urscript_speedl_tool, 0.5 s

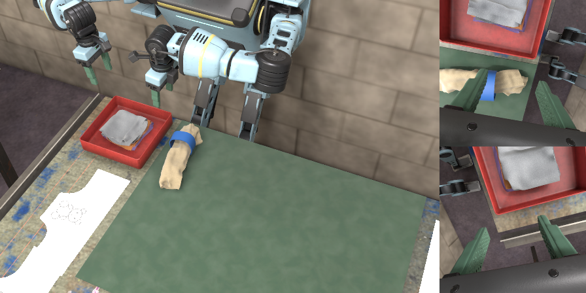R -410 1120 1289, 10 99 -5, -46 0 -89, 66. L -209 1124 1189, -9 99 5, 45 0 90, 66. Base. Camera 2158, -3 75 66, 100 3 0

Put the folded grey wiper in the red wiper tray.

speedl(in_tool([-0.043, -0.005, -0.020, 0.00, 0.00, 0.02]), a=5) # right
rq_move(76) # right
speedl(in_tool([-0.171, -0.005, -0.027, -0.01, -0.01, -0.10]), a=5) # left
rq_move(77) # left
set_base([0.000, 0.000, 0.000])
